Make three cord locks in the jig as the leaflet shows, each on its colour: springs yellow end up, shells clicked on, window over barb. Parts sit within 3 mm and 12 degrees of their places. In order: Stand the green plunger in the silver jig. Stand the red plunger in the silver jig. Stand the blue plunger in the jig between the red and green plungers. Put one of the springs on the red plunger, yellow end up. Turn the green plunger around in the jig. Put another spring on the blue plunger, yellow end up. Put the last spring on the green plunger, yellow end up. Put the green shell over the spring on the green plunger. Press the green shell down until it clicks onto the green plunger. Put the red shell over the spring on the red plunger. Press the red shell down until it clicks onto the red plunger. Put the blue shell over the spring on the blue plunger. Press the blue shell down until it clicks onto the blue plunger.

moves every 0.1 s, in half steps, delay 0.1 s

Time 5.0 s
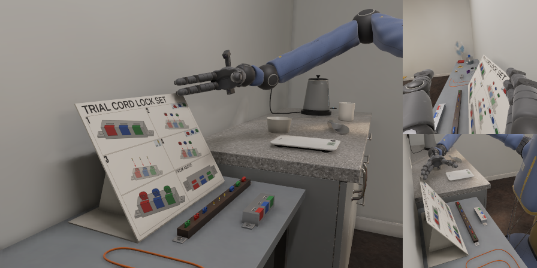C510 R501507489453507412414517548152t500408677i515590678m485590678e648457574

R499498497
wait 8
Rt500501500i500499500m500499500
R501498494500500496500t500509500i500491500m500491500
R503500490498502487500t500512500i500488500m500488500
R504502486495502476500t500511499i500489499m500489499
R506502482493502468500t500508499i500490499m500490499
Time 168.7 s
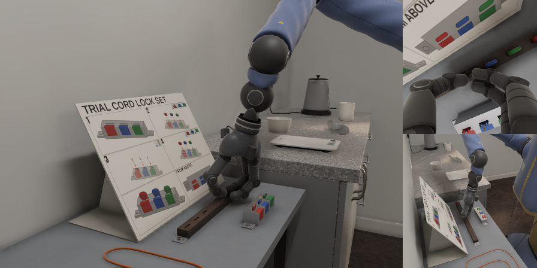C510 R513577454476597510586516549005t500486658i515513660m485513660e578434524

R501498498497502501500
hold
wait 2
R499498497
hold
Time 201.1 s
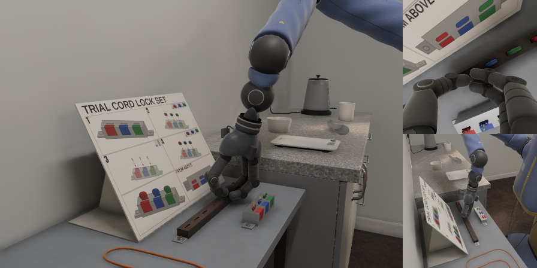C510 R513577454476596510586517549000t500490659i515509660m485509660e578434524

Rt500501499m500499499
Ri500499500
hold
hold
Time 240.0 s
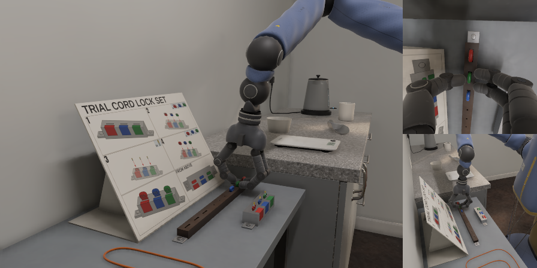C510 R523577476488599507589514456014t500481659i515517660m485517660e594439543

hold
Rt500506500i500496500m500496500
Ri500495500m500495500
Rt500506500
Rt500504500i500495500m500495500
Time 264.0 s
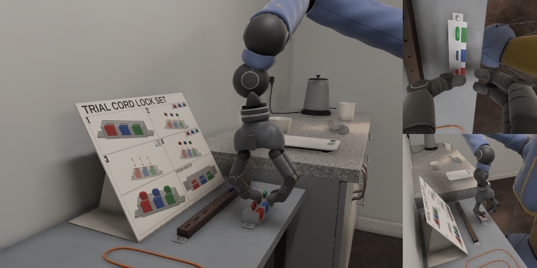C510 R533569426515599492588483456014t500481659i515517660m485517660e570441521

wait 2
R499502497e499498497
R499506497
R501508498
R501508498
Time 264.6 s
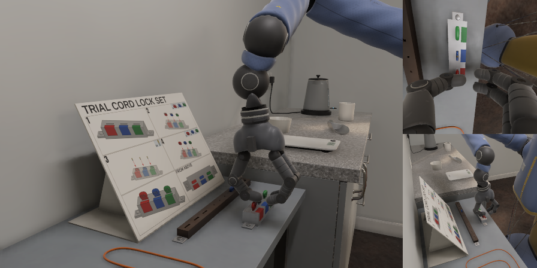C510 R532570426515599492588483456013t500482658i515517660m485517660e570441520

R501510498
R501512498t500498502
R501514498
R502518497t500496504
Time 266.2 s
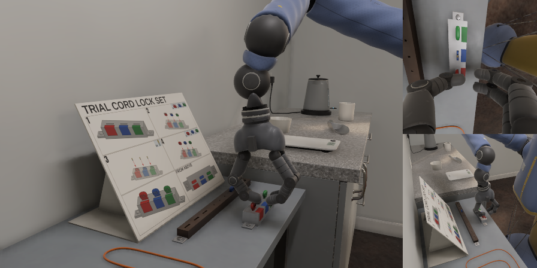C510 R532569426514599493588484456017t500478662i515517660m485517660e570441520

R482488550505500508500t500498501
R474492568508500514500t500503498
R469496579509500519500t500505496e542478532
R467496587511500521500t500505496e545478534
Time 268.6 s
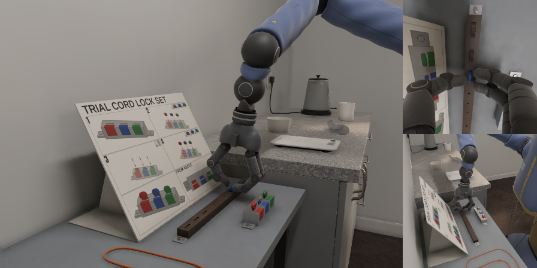C510 R517576466487599506588514456014t500481658i515517660m485517660e586439536

R499504497
hold
R501500498
Rt500504500i500496500m500496500
Ri500495500m500495500
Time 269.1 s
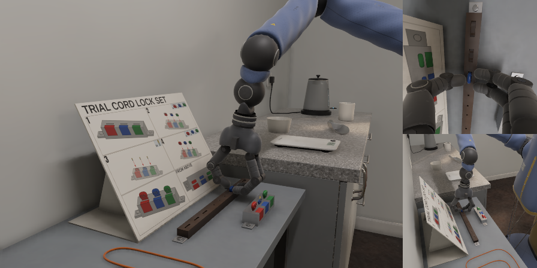C510 R517577466487599506588514456014t500481658i515517660m485517660e586441537

Rt500504500i500495500m500495500
Rt500504500i500495500m500495500
Ri500495500m500495500
Rt500504500i500495500m500495500
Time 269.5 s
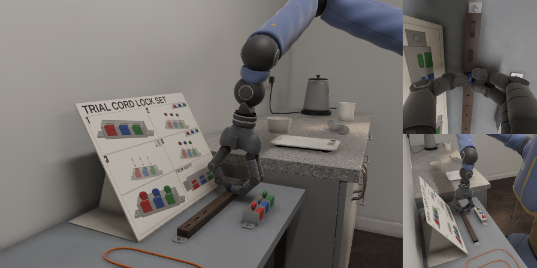C510 R518577466487599506588514456004t500486658i515512660m485512660e586441537

Rt500499500i500501500m500500499
Rt500502498i500498499m500498499
R499500497t500505496i500496497m500496497
Rt500507495i500494497m500494497
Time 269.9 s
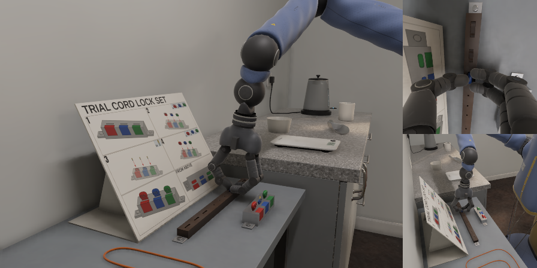C510 R517577466487599506588514456001t500487658i515510660m485510660e586441537

Rt500507496
Rt500508496i500493497m500493497
R499496497
R499492497
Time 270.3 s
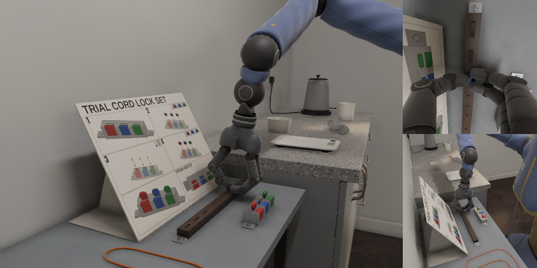C510 R517577466487599506588514456000t500487658i515510660m485510660e586441537

R499486497i500493496
R502478497
R505464491
R505454487501498498500
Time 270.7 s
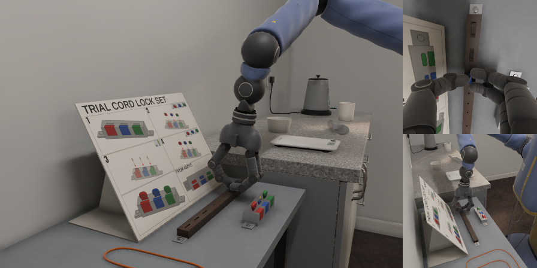C510 R517575466487599506588514456000t500487658i515510660m485510660e587439537

R506460482502480497500e512472491
R507478483502458497500e510480494
R505488487503446495500e509488501
R504492489501440494500e507492500
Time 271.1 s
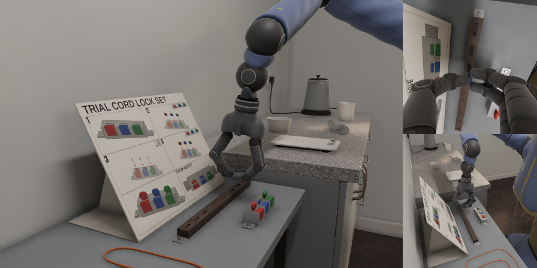C510 R519567463488599505594513470000t500487658i515510660m485510660e589433535

R506494485501438494500
R506494485501438494500
R508496482501438494500
R508496482501440494500e497488489
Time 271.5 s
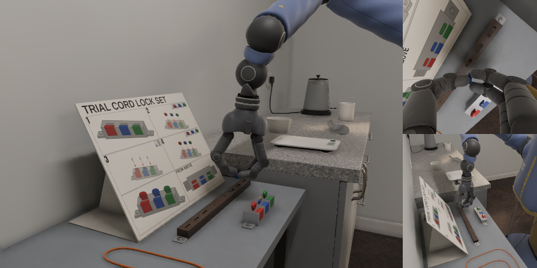C510 R520566460491600502598509515000t500487658i515510660m485510660e590431534

R509496480503438495500
R509498480503438495500
R509500480501438494500
R509498480501438494500e490486478
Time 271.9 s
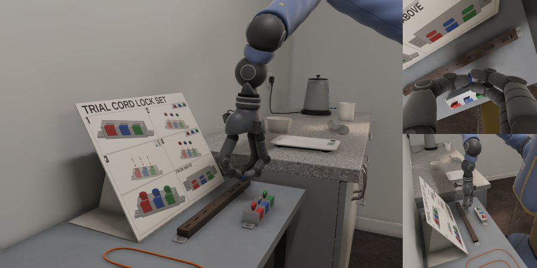C510 R522566457495600500582504557000t500487658i515510660m485510660e589428530

R508498482503440495500
R509496480503438495500
R509498477505438499500
R509498477506438501500
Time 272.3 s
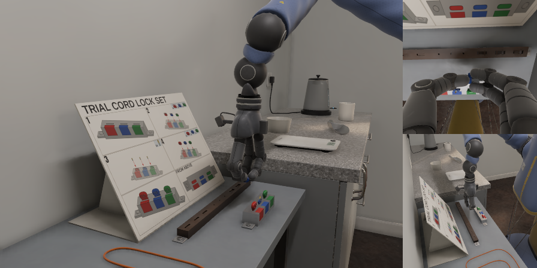C510 R524566453499600500547500588000t500487658i515510660m485510660e587424525

R511498477508438502500e492476463
R511498477508438502500e494474464
R510498478508438502500e496478467
R510498478506440501500e496482472
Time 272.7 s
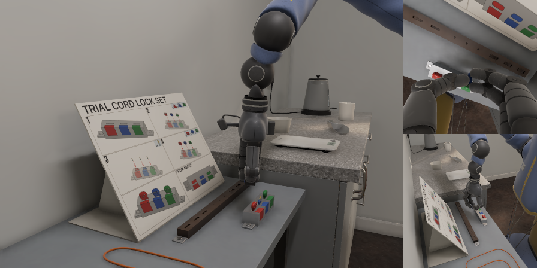C510 R526566449496600505503495600000t500487658i515510660m485510660e585419517

R509498480508440502500
R509496480508440502500
R509500480506440501500
R508500482506438501500
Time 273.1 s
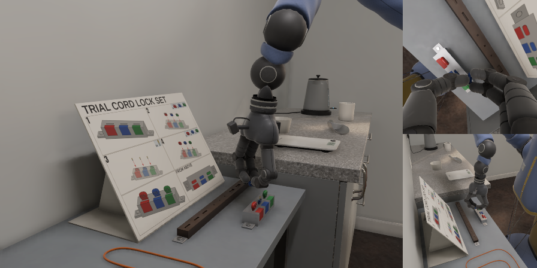C510 R528566445492599508458489590000t500487658i515510660m485510660e584414510

R506498485508438502500e502486485
R508500486507440504500e504486486
R508502482505448503500e502492489
R509504480504458500500
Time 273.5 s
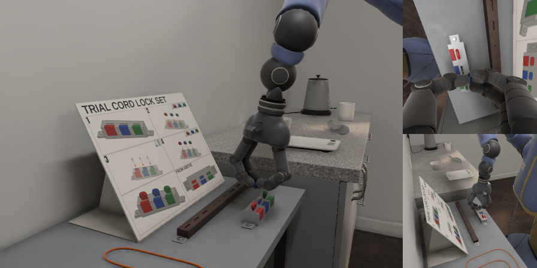C510 R530566442487599508423484562000t500487658i515510660m485510660e584411506

R507510483503476499500
R504512489502492501500
R501508494
hold
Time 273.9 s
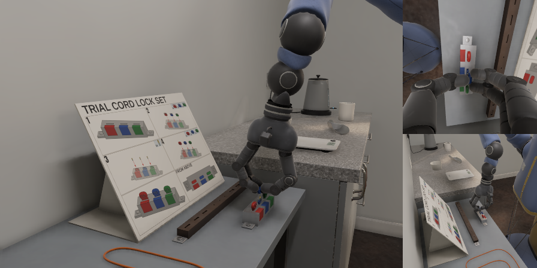C510 R531568439484598508412483544000t500487658i515510660m485510660e583411504

R501498498
hold
hold
hold
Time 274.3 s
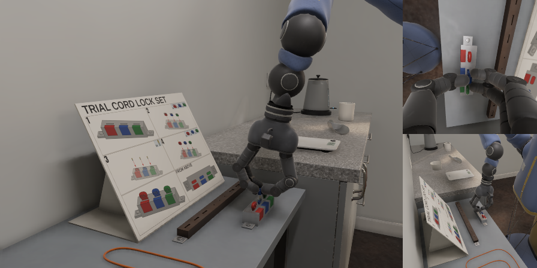C510 R531569439484598508412482545000t500487658i515510660m485510660e582411504

hold
R499500497
R499502497
R499504497
R499504497
R501502498
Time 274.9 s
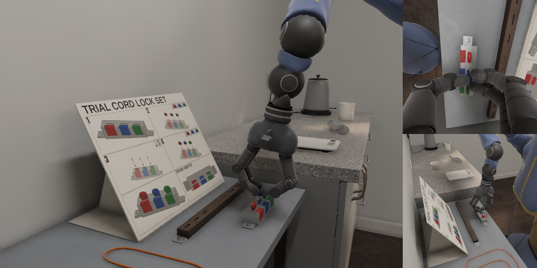C510 R531570439484598508412482545000t500487658i515510660m485510660e582412504

R501502498
hold
R500502496
R500502496
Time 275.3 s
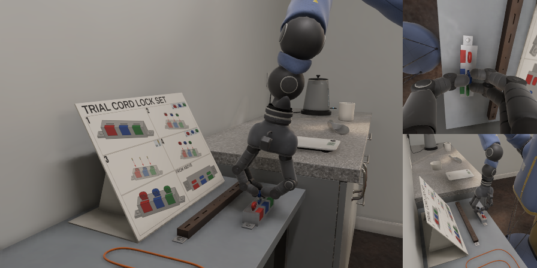C510 R531570439484598508412482545000t500487658i515510660m485510660e581412504

R499504497
R501504498
R501502498
hold
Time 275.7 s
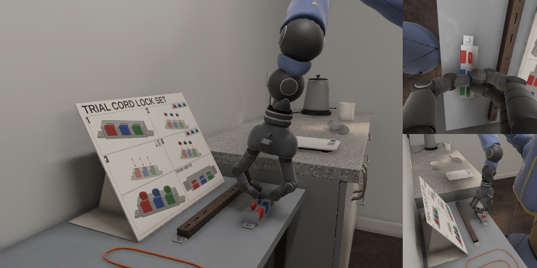C510 R531571439484598508412483545000t500487658i515510660m485510660e580413504

R499500497
hold
R499500497
R499500497
hold
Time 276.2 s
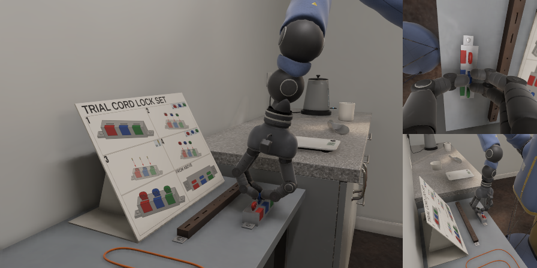C510 R531572439484598508412483545000t500487658i515510660m485510660e580413504

R501500498
R501502498
hold
R499502497
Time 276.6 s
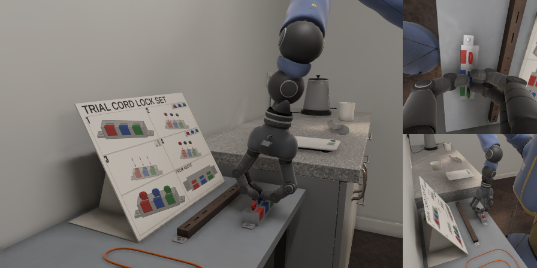C510 R531572439484598508412483545000t500487658i515510660m485510660e580414504

hold
hold
hold
Rt500507496m500493495
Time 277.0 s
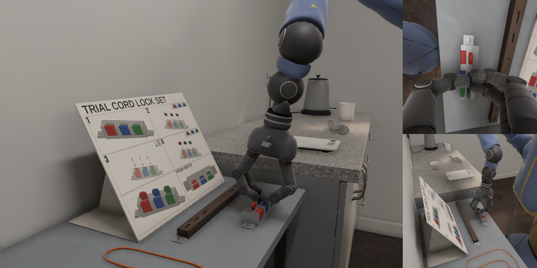C510 R531573439484598508412483545000t500487658i515510660m485510660e579414504

hold
hold
hold
Rt500503498i500496498m500496498
Rt500500501i500499500m500499500
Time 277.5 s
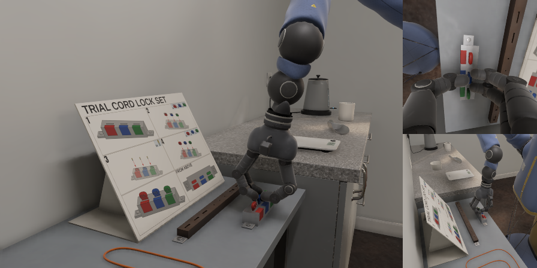C510 R531573439484598508412483545000t500487658i515510660m485510660e579414504

Rt500498500i500502500m500502500
Rt500497500i500503500m500503500
Rt500496500i500505500m500505500
Rt500495500i500506500m500506500
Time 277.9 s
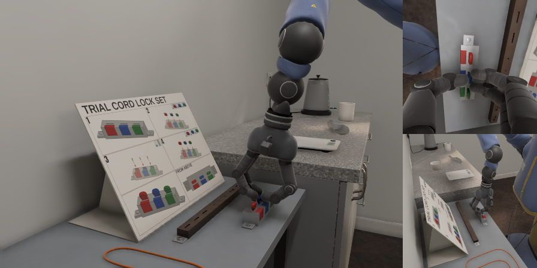C510 R531573439484598508412482545003t500486659i515511660m485511660e579414504

Ri500505500m500505500
hold
hold
hold
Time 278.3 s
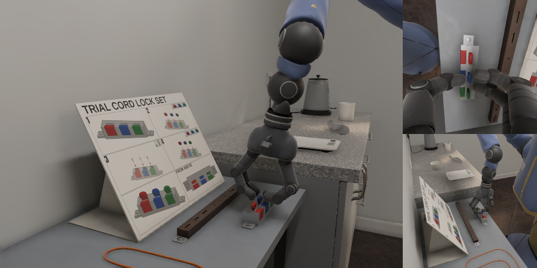C510 R531573439484598508412482545014t500481659i515517660m485517660e579414504

R500496496
R500490496
R498482499500502500500
R492474505500508500500
R485478510500518500500
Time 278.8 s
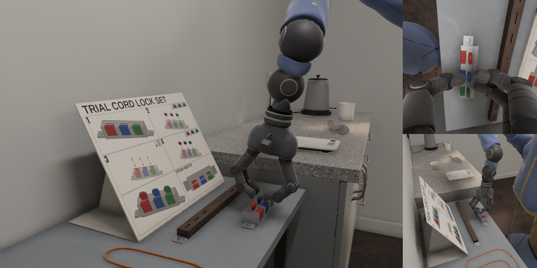C510 R531571439484598508413482545014t500481659i515517660m485517660e581413504

R479490516501526498500e501498498
R479500516501524498500e494504499
R486504508500514500500e492508502
R494504503
